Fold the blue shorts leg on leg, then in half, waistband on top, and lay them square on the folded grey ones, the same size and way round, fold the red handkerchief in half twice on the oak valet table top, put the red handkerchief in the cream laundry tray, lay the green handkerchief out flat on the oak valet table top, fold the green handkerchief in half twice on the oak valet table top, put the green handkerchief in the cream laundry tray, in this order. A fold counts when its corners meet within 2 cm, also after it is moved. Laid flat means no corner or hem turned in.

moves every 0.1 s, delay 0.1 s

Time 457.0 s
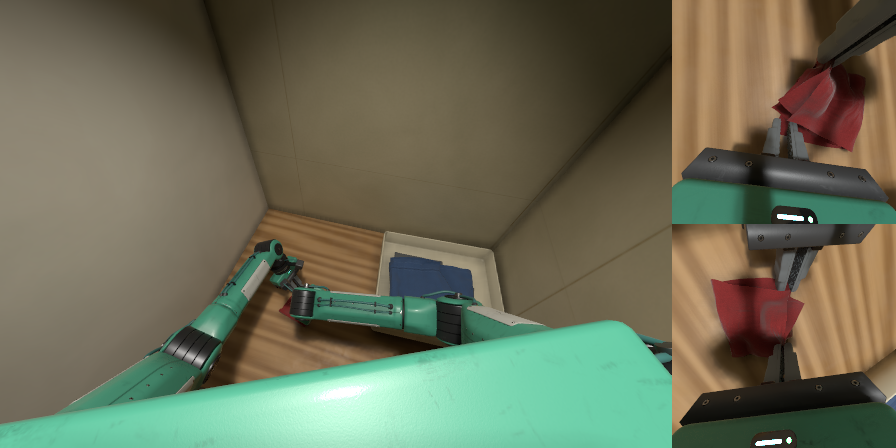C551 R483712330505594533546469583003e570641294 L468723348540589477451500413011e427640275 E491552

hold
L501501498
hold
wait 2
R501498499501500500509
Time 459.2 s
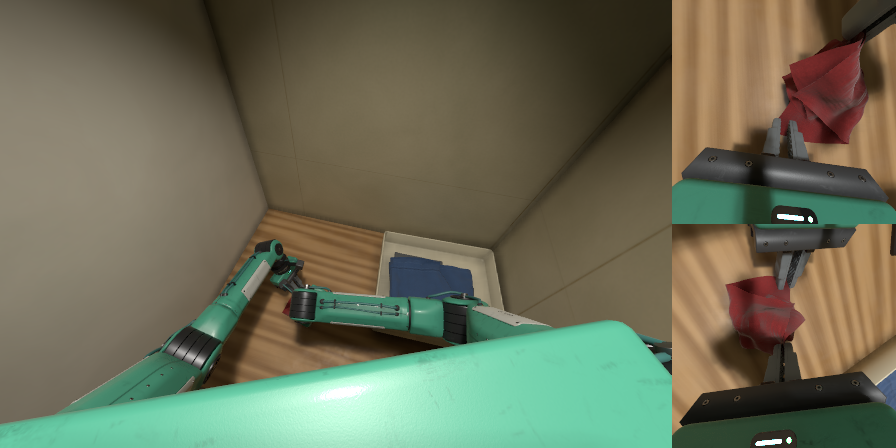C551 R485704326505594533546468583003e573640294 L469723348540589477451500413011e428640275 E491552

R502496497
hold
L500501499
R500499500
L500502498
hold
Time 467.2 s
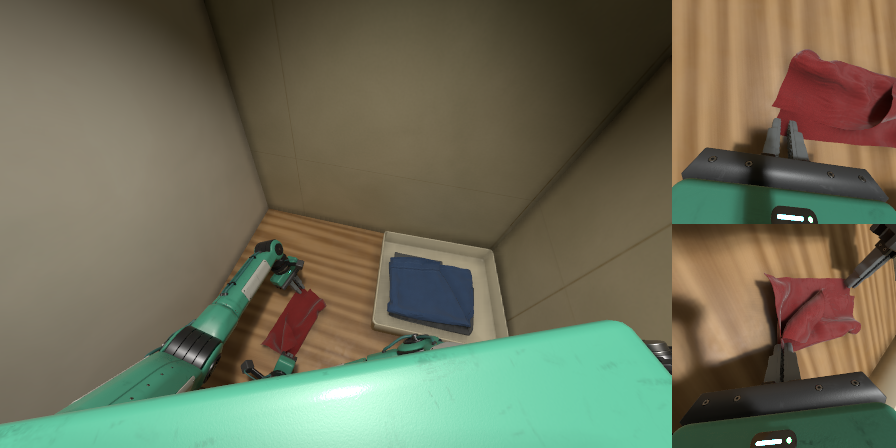C551 R464720291505580560540444572002e549648275 L469723348540589478451500413011e428640276 E491552

R503496503500500500524
R503495504
R503495505500500500505
R502496504
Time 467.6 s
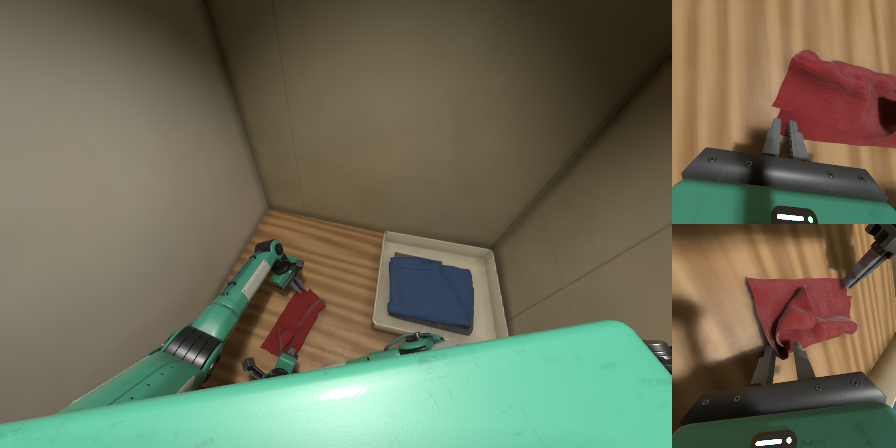C551 R465719292505580560540444572030e550648276 L469723348540589478451500413011e428640276 E491552

R502497503
hold
R501498499 L500501499
R500492495 L499497499
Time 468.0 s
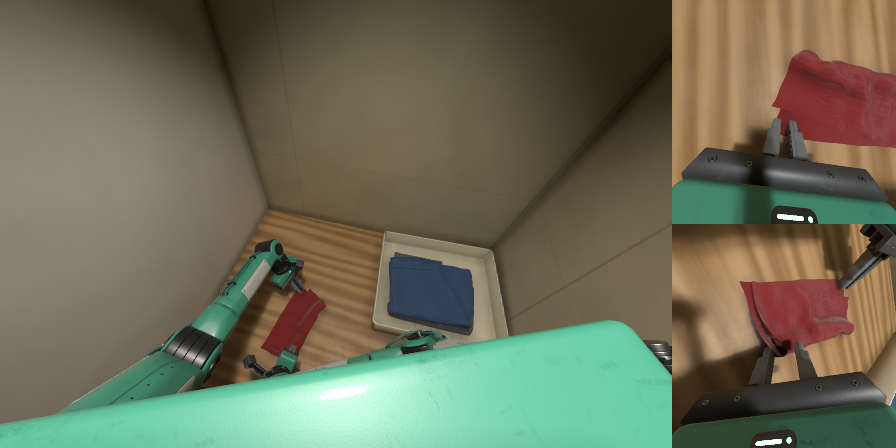C551 R466718294505580560540444572030e551648277 L469723348540589477451500413011e428640276 E491552

R499485491 L497492500
R500478489498498501500e506498506 L494484502501497501500
R502474490495496501505 L490478502501494502509
R505474495492494501500 L483476500501491503500
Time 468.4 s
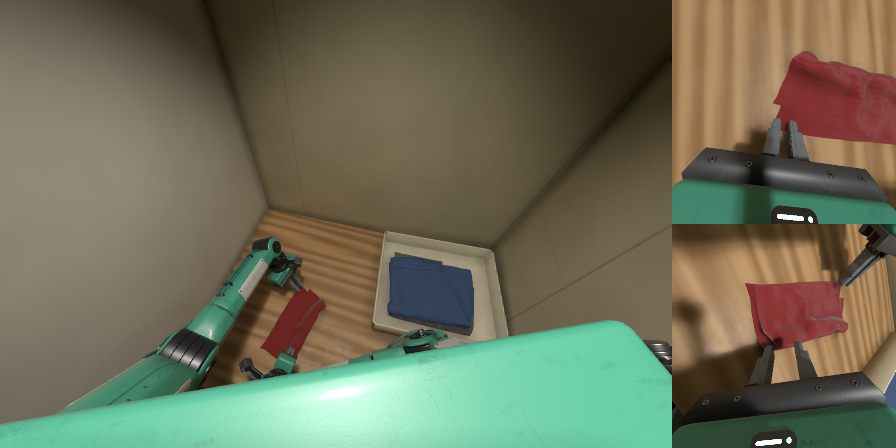C551 R466711290503581558539446574030e552648277 L467718349540589479454500411011e426640274 E491552

R507477499490492502507 L478475498502488504516
R510480503488491503500 L473476495502486505500
R510483504488491503500 L473479493501485505512
R509487505488491502500 L475483491501485505500
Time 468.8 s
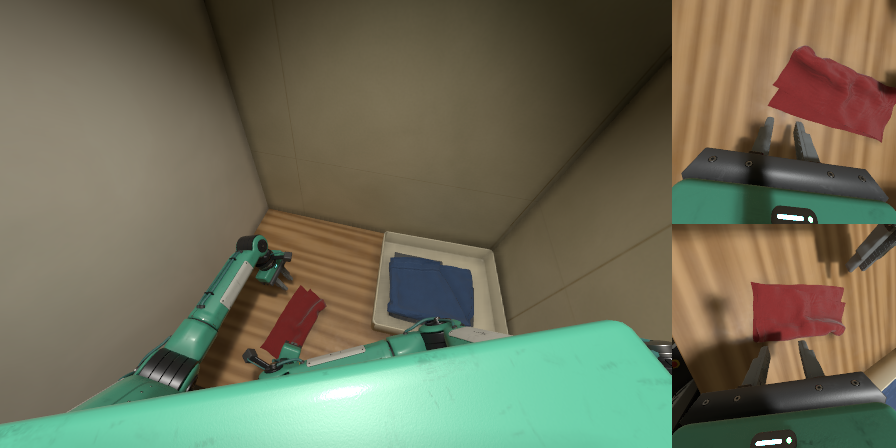C551 R469702290494589545531459586042e561646283 L457709348537592488470500405039e418643266 E491552

R508492507489490502500 L478488490501486505500
R508496509490489501500 L483493488501486503500
R507498512492488499500 L485496487500486502500
R507499515493487499500e511486524 L487498485500486502500
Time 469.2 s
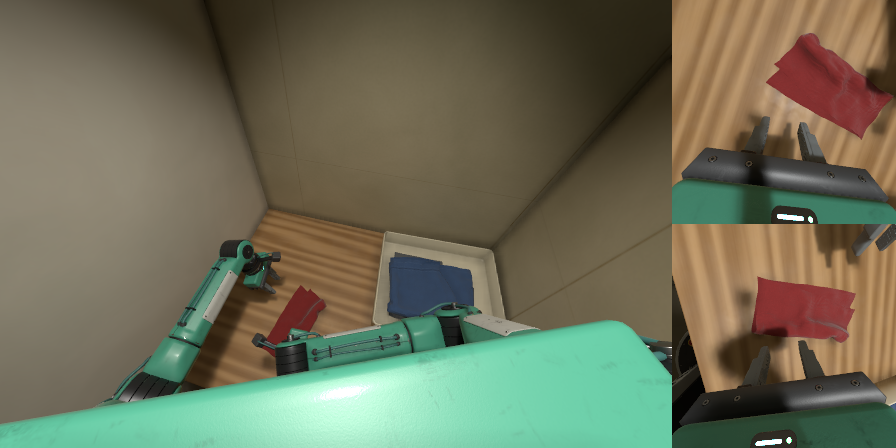C551 R472699294487595529518474595042e570643290 L448704343533594497491500400042e411645256 E491552

R508500517493487499500 L487498484500486502500
R509500519493486498500 L487499483500486502500
R510500520493486498500 L488498482500486501500
R510499522493486498500 L488498481500486501500
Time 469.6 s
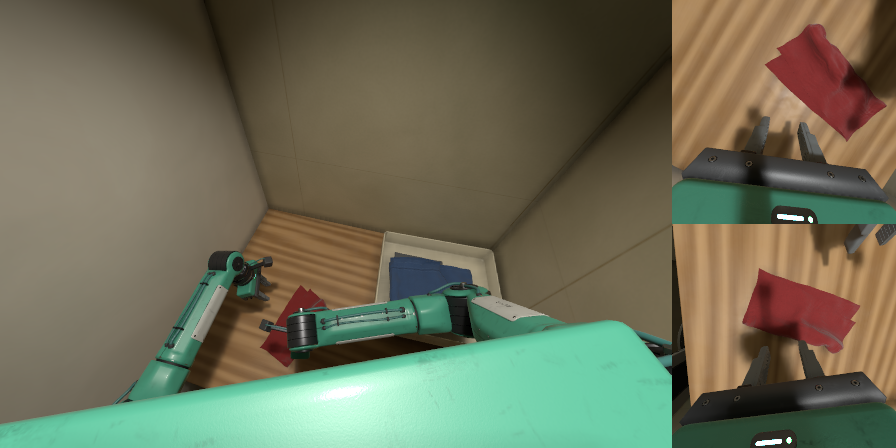C551 R475699302484597517498483598042e575637299 L442704337531595503512500401042e409647245 E491552

R510499523493487499500 L489499480500486502500e502504475
R508499523493487499500 L490499481499486502500e504504476
R508499523493487499500 L492499481499487502500e504503476
R508499523493486498500 L492499481500487502500
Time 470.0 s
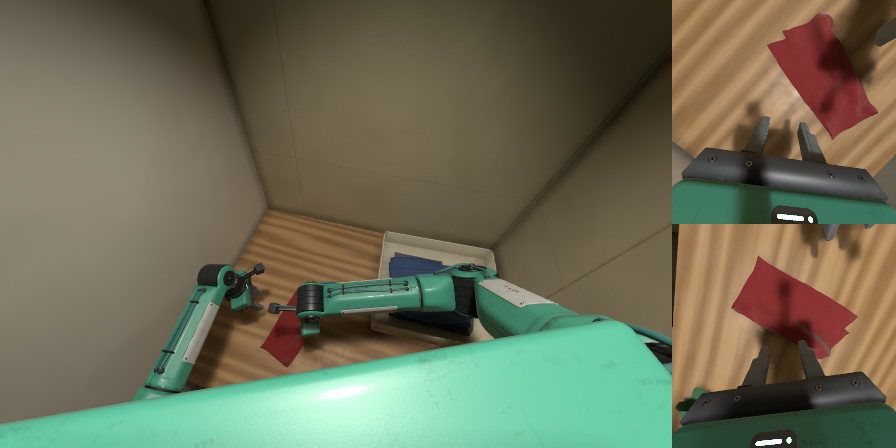C551 R478699311484599503478493597042e578630308 L438703329528596509532500405042e409649234 E491552

R508499523494486498500 L494500481500486502500
R504500523497486499500 L496501480499486501500
R501501525499485499500 L497501480499486501500
R496503527501484499500 L499502479499486502500
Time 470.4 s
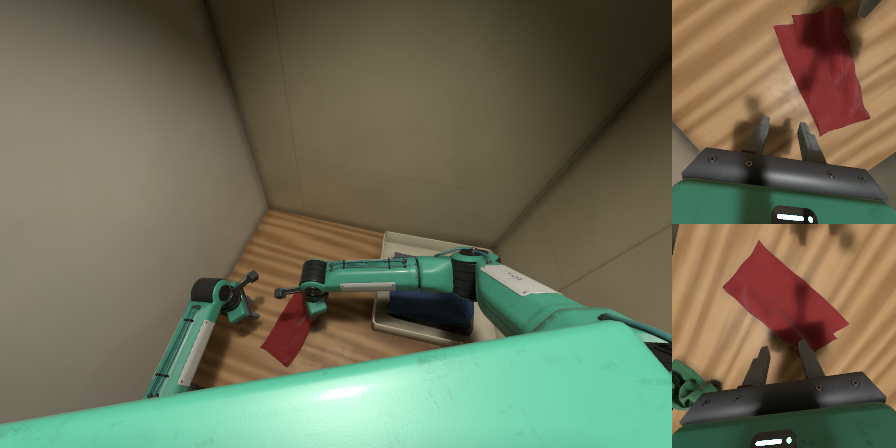C551 R480700323487599493456500590042e577623316 L435704320523596514552500415042e412650220 E491552

R493504529501485499500 L501504479499486502500
R491505529501485499500 L502505479499486502500
R489505529501485499500 L503505480499487502500
R488507526501484500500 L505505482498487502500
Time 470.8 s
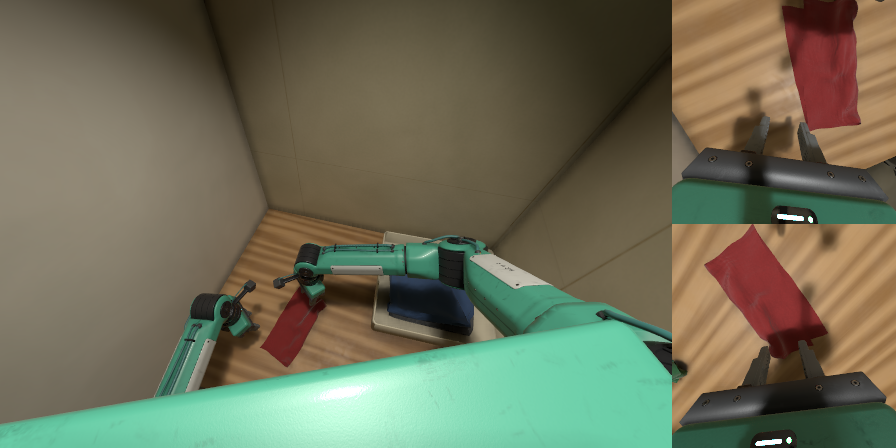C551 R476702335490599492437500577042e568619320 L435706312517597516568500427042e417650210 E491552

R489507524501485500500 L506505484499487501500
R490509521501485500500 L508507485499487501500e523502484
R490511519501485500500 L509508486500487501500
R490512515501486500500 L511508488500489500500
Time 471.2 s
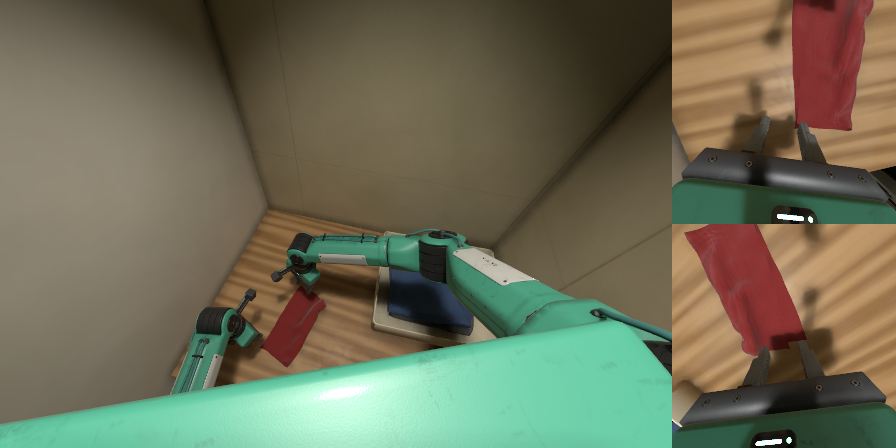C551 R471707344492599490421500562042e558618322 L438709306513598518581500441042e426650203 E491552

R491512512500488500500 L511508490500490500500
R493510509500490500500 L509507493500492500500
R495507506501493500500 L507505495500495500500
R498503503 L504502497500497500500
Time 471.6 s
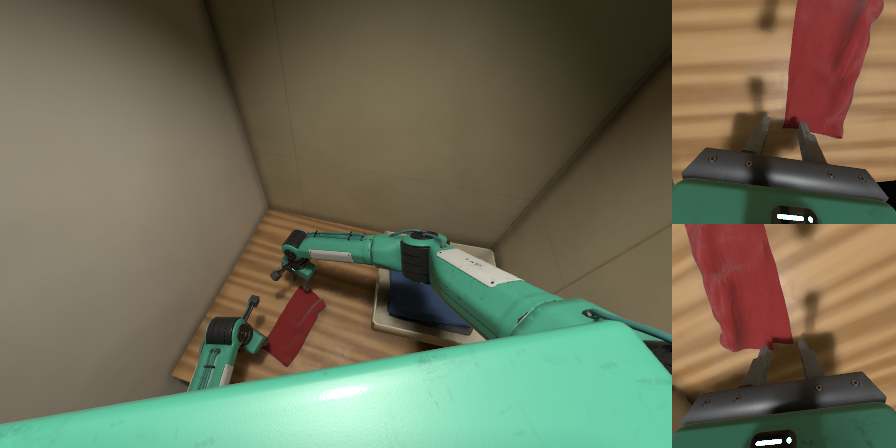C551 R468711348494599489413500550042e550617321 L442712303511598519587500450042e431650200 E491552

R500501500500499500500 L503501498500499500500
R501499499
L500499499
R501499500501500500497
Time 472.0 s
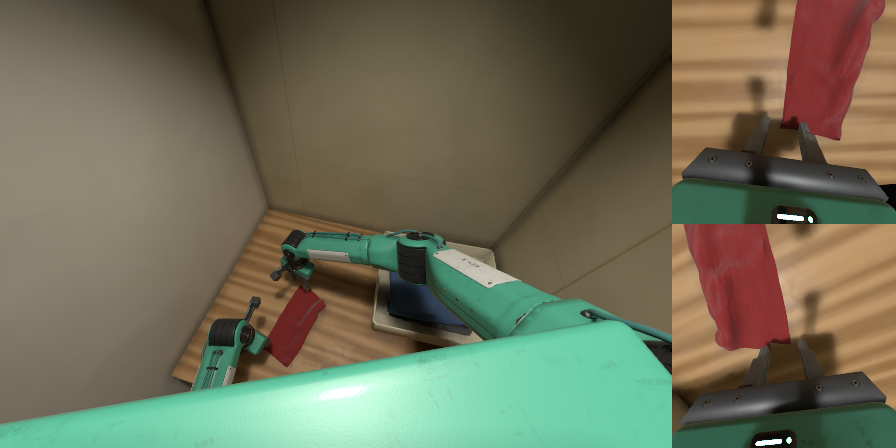C551 R468712349494599489412500548042e548617321 L442712303510598519588500452042e432650200 E491552

R503500501503499499500
R505500501506499497500
R506502501508498496500
R507504502510497495500e498496503
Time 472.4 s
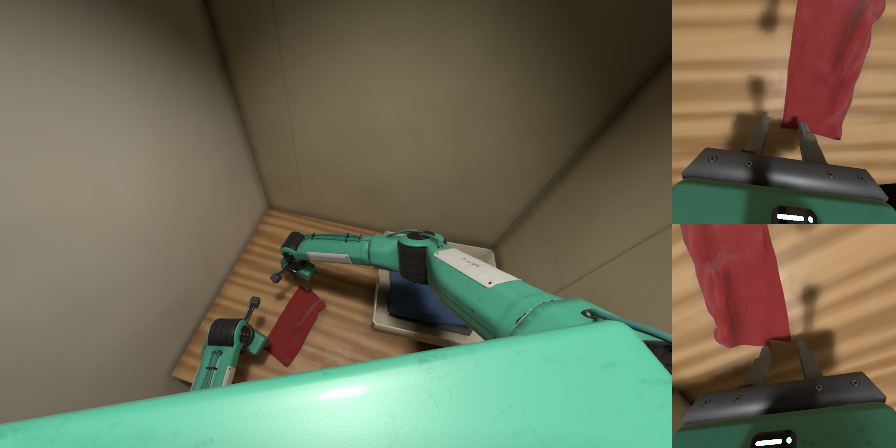C551 R469712350497600495412500547039e549617321 L442712303510598519588500452042e432650200 E491552

R507506503511497495500
R506507503512497494497
R505509502512497494500
R503510502511497495500
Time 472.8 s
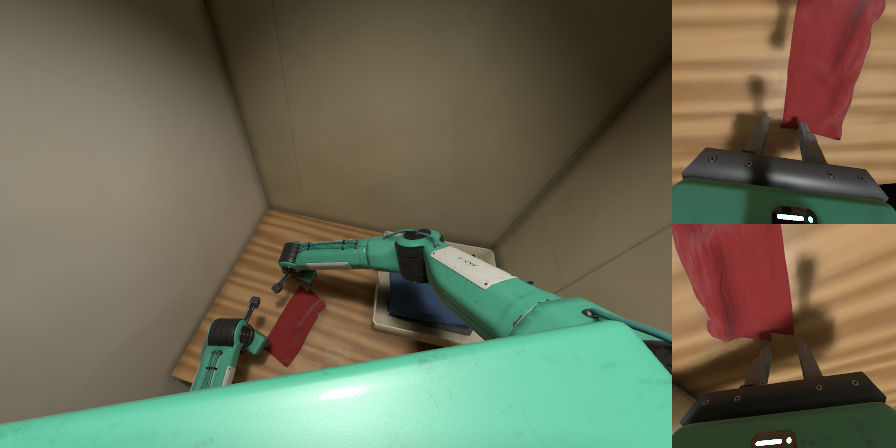C551 R471715351505599511410500543036e548616322 L442712303510598519588500452042e432650200 E491552

R503513501
R501513499502500499500
R501511498
R500508498
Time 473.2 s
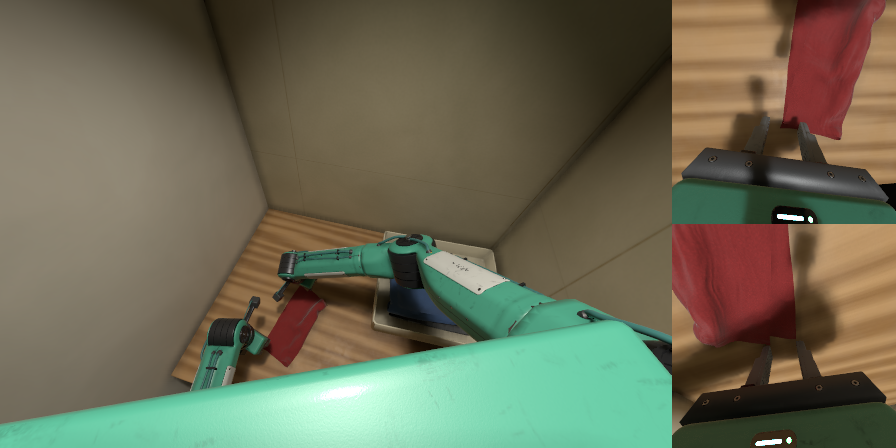C551 R472721351508598518409500542036e544619319 L442712303510598519588500452042e432650200 E491552

hold
R500500499
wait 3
R501500499
R501501500
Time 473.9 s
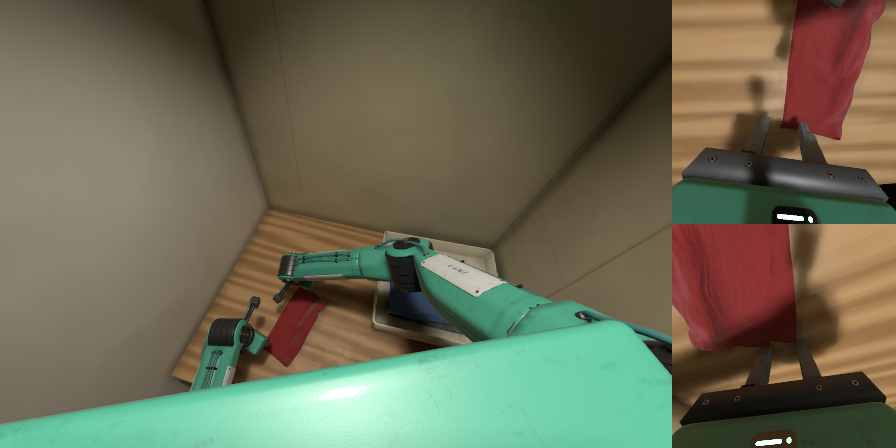C551 R472723351508598518409500542036e543619318 L442712303510598519588500452042e432650200 E491552

R501501500
R501501500
R501501499
R501501499
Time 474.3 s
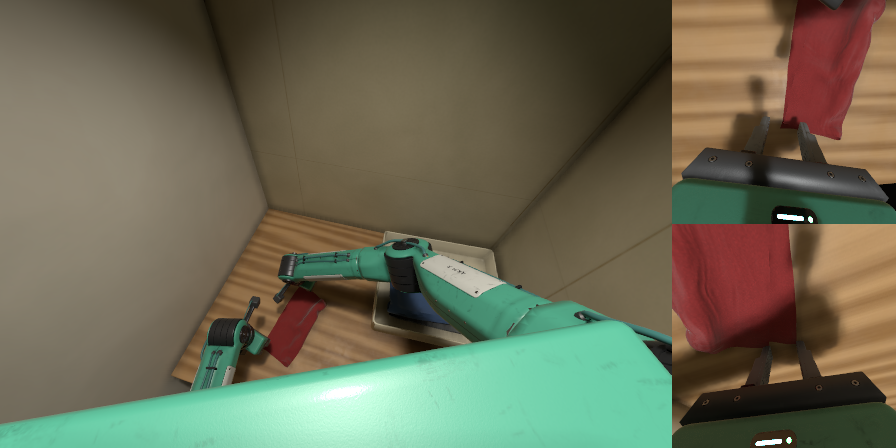C551 R472723351508598518409500542036e543620318 L442712303510598519588500452042e432650200 E491552

R501501499
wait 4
R501501499500500500497
R501501500
R500501500
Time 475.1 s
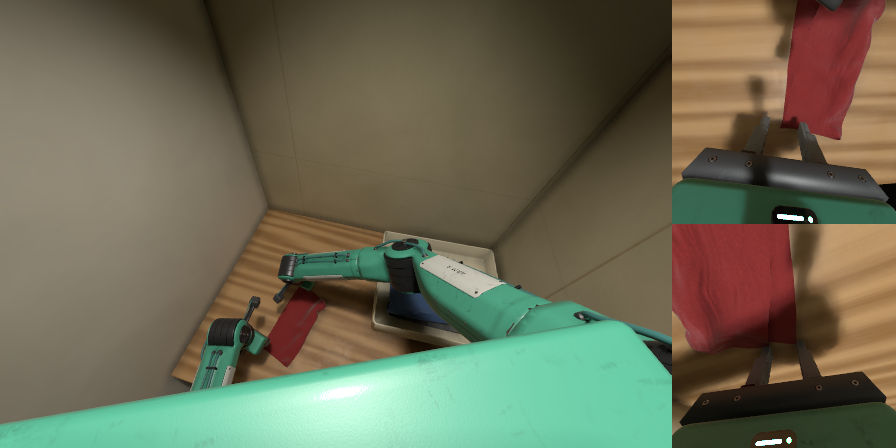C551 R472723352508598518409500542036e542620318 L442712303510598519588500452042e432650200 E491552

R500501500500500500497
R499501500
R500501500500500500497
R499500500
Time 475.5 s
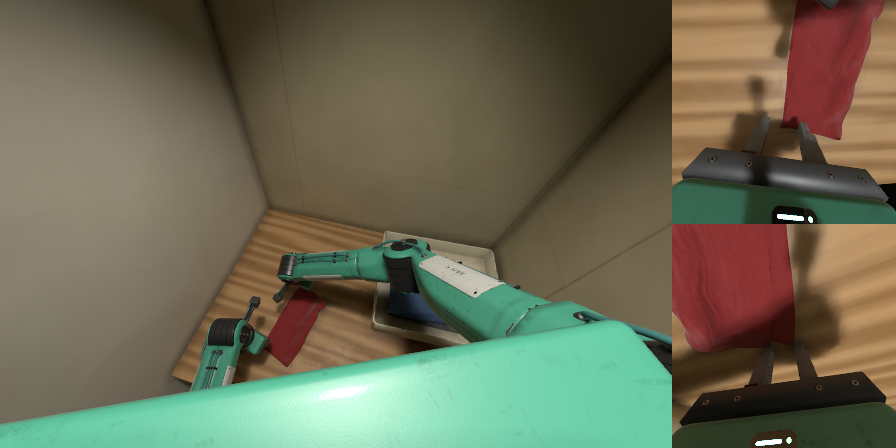C551 R471723352508598518409500542027e541620318 L442712303510598519588500452042e432650200 E491552

R499501500500500500497
R499501500
R500501499501500500497
R499500500
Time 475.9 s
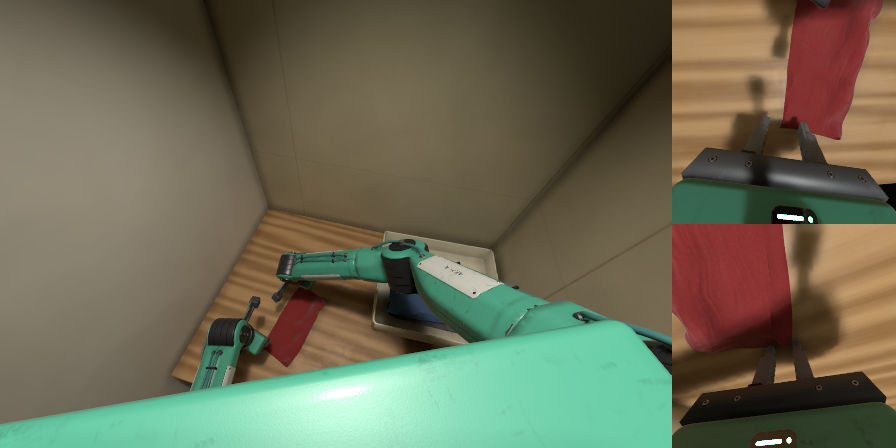C551 R470723352508598518409500542024e541620317 L442712303510598519588500452042e432650200 E491552

R499501500500500500497
R499501500
R499500499500500500497
hold
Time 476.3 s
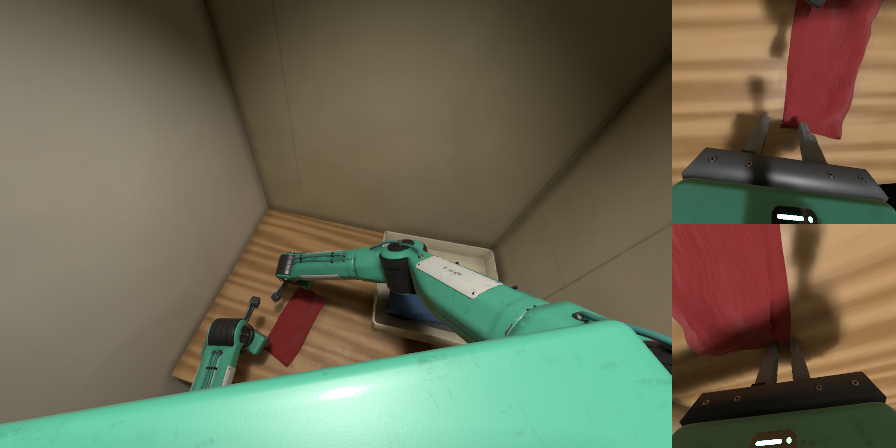C551 R470723353509598518409500542015e539620317 L442712303510598519588500452042e432650200 E491552

R501501499500500500497
hold
hold
R502497499
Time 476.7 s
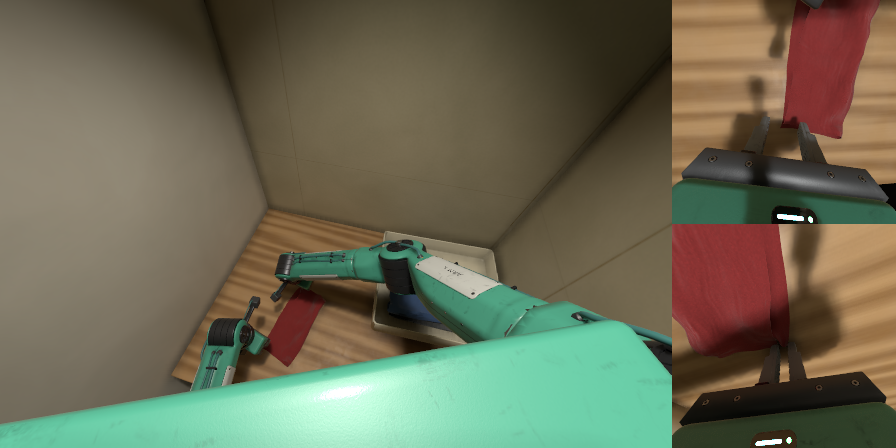C551 R469723353509598518409500542012e539620317 L442712303510598519588500452042e432650200 E491552

R502493499
R501489498497501502500
R500486497494501503518
R500485495492502505500
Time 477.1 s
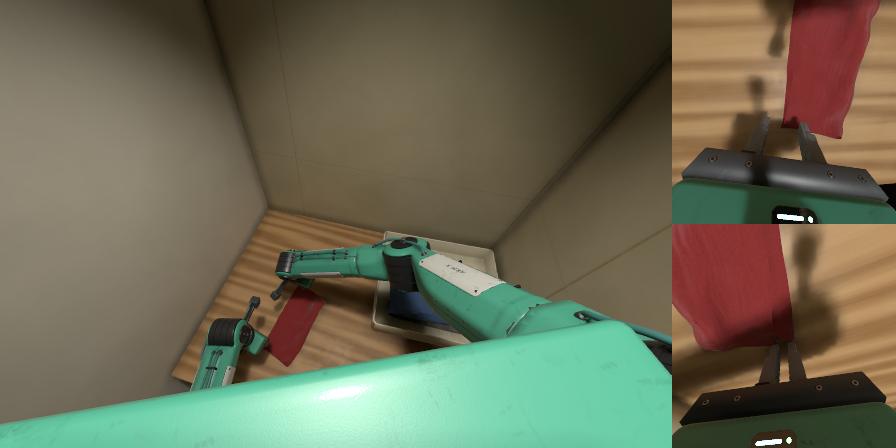C551 R470720352507599514409500542020e543618319 L442712303511598519588500452042e432650200 E491552

R499485493490503506524
R499487491490504505500
R500489492491503504500
R500492493493502503500
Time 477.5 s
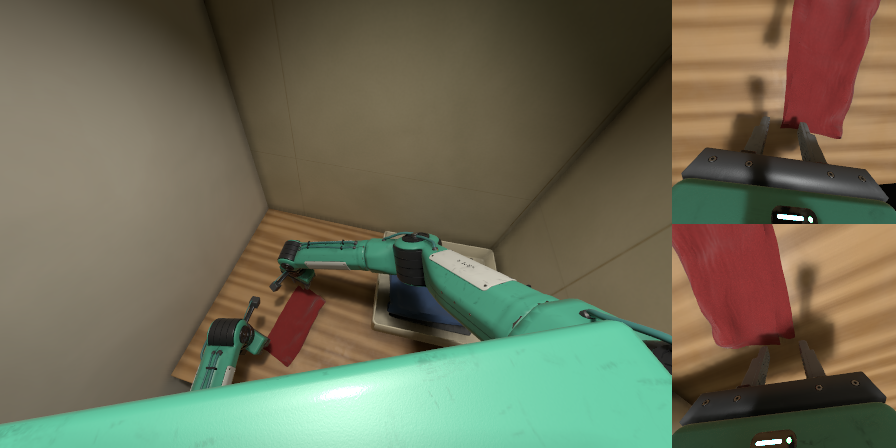C551 R469714349500600501412500547044e548618321 L442712303510598519588500452042e432650200 E491552

R500494494495502503500
R500497496497501502500
R501499498
hold
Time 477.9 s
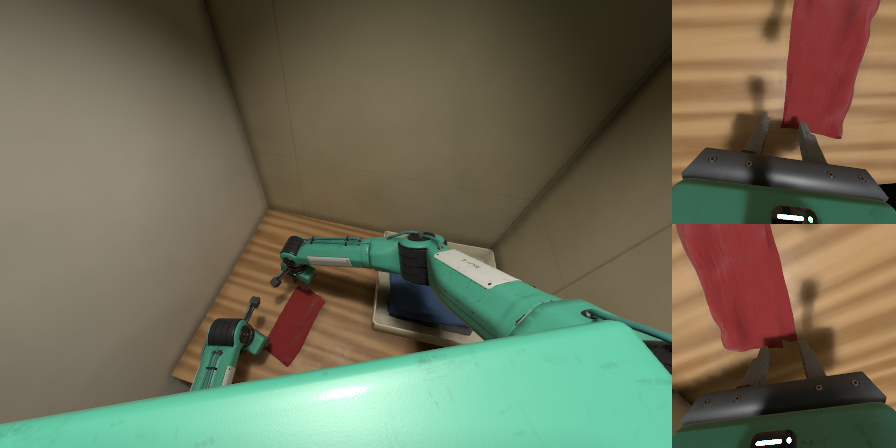C551 R469713348497600496412500548044e549618321 L442712303510598519588500452042e432650200 E491552

hold
R503499499501500499497 L502499505502500499496
R506500500 L503499512503500499500
R509501501502500498497 L505500519504500498496
R511502501502500498500 L506500523506500497500
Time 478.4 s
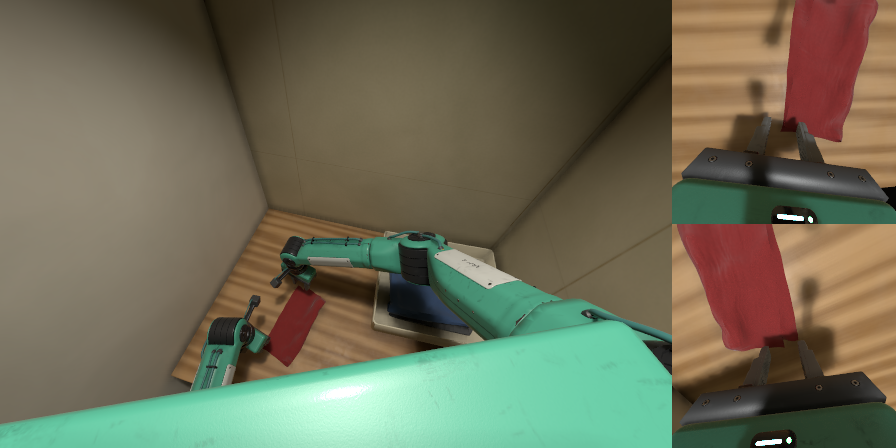C551 R470713348498600497412500548038e550618321 L443712306512597522588500452034e433651203 E491552

R511502500502500498500 L507500524507500496496
R510502500502501497500 L507500525507500496500
R507502500502501497500 L508500526507500497496
R504502500502500498500 L508501525506500497500
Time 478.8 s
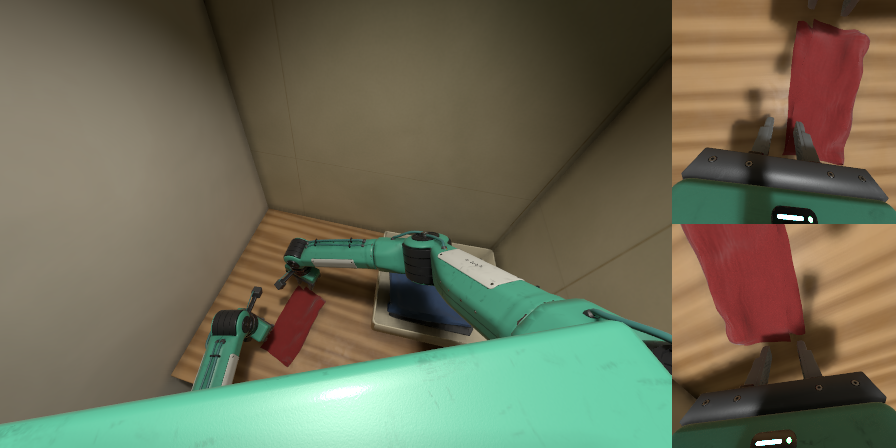C551 R474715349502600500413502549038e552618321 L445713317517594531588500452026e433652208 E491552

R502502500 L509501525506500497496
R501502499 L511501524505500497500
R501502499 L512502523505500497496e509502519
R501502499 L513503523505500497500
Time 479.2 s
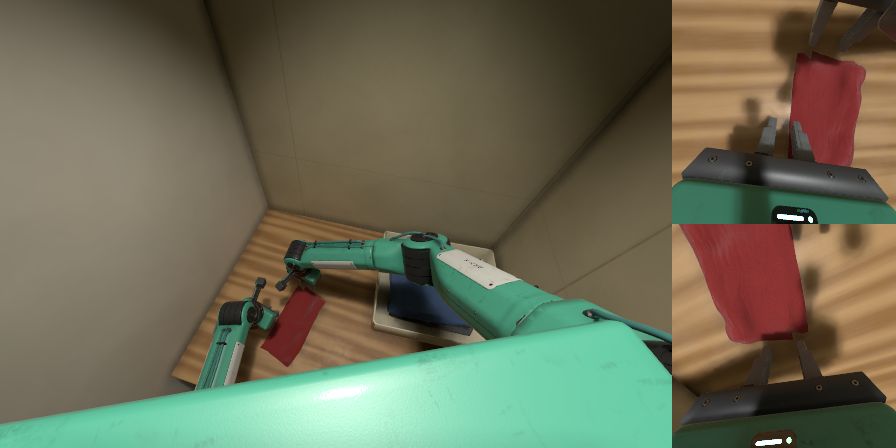C551 R475716349503600501413503549038e551618321 L449713327521590538588500452018e435653215 E491552

R501503499 L514505522505500498496
R501505499 L513507520505500498500
R501509499 L509511513504500498500
R500512500501500500500 L505514507504500498500
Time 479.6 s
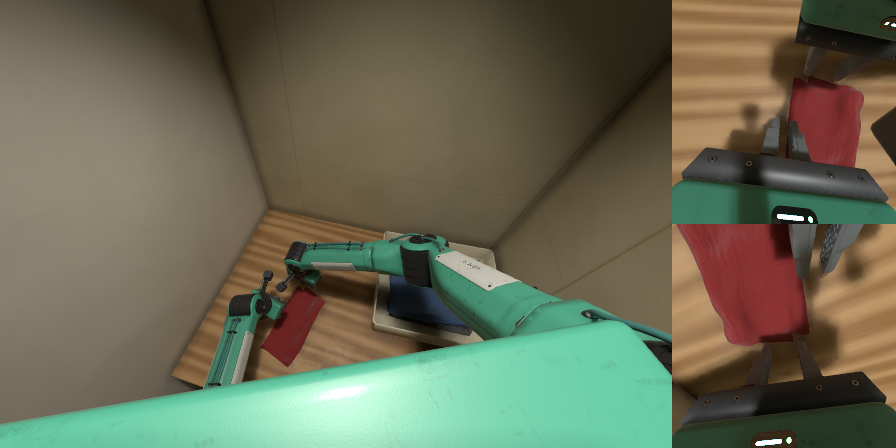C551 R475718349503600501413503549038e550619320 L454716336523587543588500452014e437654220 E491552

R500512499 L502513502
R500509498 L500510499
R501505499 L500504498500500500497
L500501499500500500497
